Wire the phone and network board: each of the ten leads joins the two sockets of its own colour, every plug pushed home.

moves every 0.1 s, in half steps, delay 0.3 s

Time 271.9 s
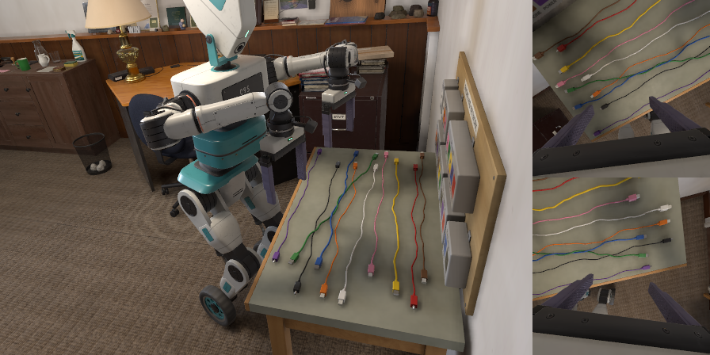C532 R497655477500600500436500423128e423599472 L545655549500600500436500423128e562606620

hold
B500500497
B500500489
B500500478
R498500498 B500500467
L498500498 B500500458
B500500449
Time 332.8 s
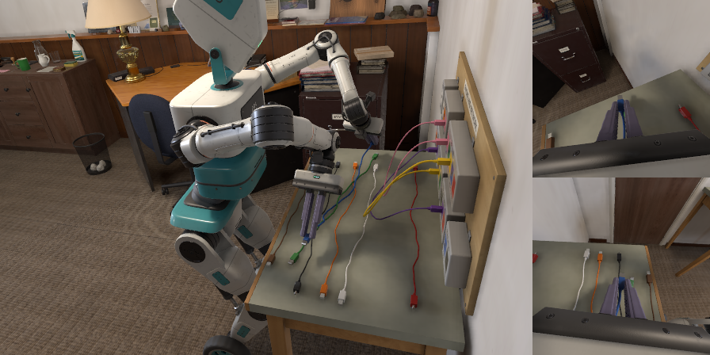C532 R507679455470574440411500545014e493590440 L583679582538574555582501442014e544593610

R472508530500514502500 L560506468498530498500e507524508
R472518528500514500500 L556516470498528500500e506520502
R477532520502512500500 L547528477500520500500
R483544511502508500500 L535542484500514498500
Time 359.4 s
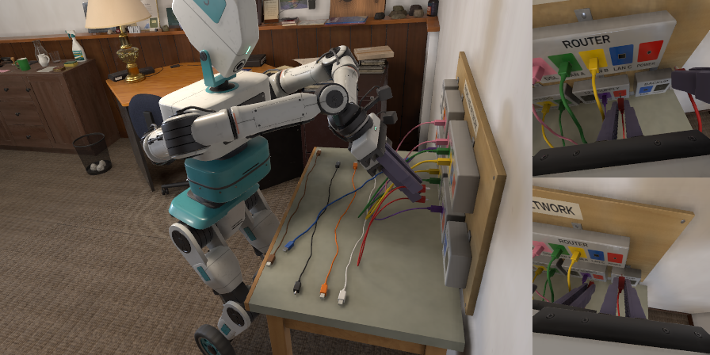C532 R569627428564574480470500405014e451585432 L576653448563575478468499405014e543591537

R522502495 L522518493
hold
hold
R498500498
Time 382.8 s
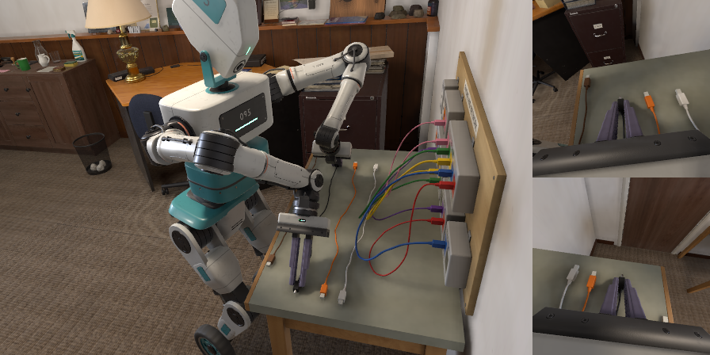C532 R498690426479575437405500531014e461595433 L546690572521574563595500468014e564596583

R535434480498466500500 L524436446502532500500e480458471
R541448479498464500500 L528448438502538500500
R541454481500464500500 L526454436500538500500
R541456485500462500500 L524458434500538500500e480468471
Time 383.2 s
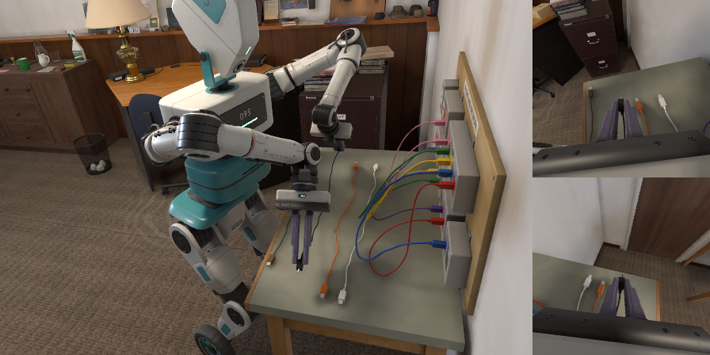C532 R502673424487575435402500519014e455587433 L548673567528575560591500458014e561588585

R539458487500462498500 L521458430500538500500e470454472
R539458489500464498500 L521456428500538498500e470458476
R540458491500464500500 L519456429500538498500e479474483
R538458493500462500500 L517458427500538500500e485482487
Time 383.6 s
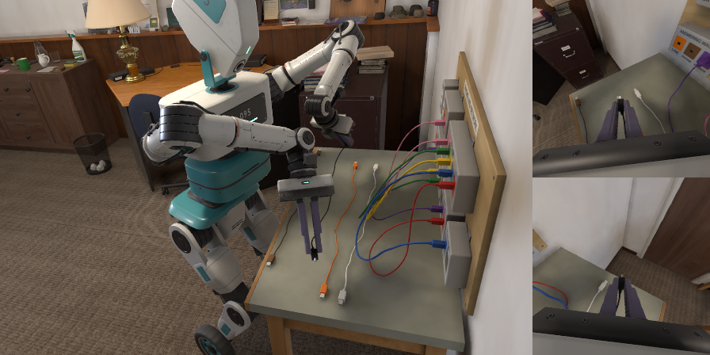C532 R512661420508574434401499487014e445580431 L554661551546575549573500431014e555577577

R538458495500462500500 L515458425498538500500e477472489
R536458500500464500500 L511456423498538500500e467462488
R534458502500464500500 L509456423500538500500e473472490
R532458504500462498500 L507458423500538500500e485486491
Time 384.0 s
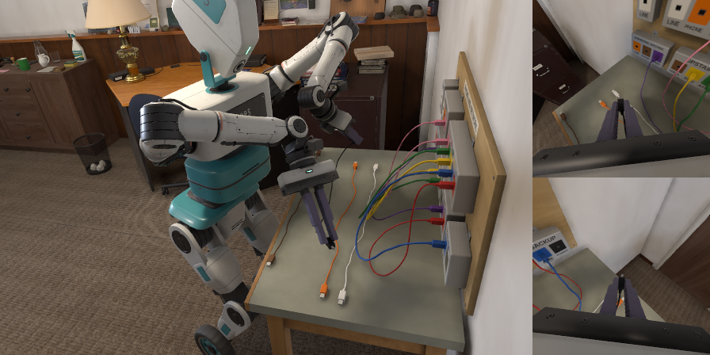C532 R520653418525575438407500463014e438579429 L558653537557574535553500415014e551573574

R532456506500462498500 L507458421500538500500e489492493
R530456506500464500500 L503456420498538500500
R529458508500464500500 L501456420498538498500
R529458510500462500500 L497456420500538498500
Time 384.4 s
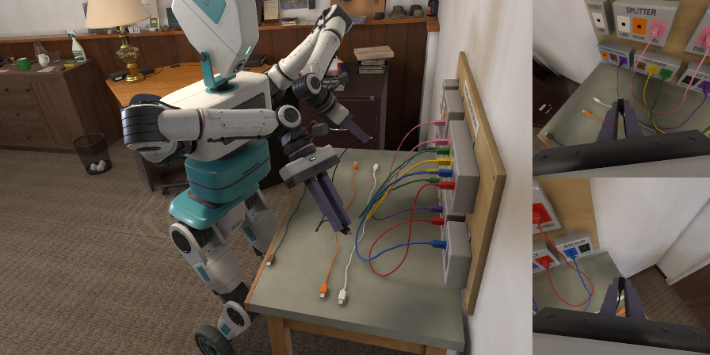C532 R527643418542575448422500438014e430578427 L560643519564575518526500403014e546567572

R531456510500462500500 L497458420500536500500
R539456507500464500500 L505456418500536500500
R550456505498464500500e516502501 L519456419498536500500
R570462495498472498500e543500507 L545464429498528500500
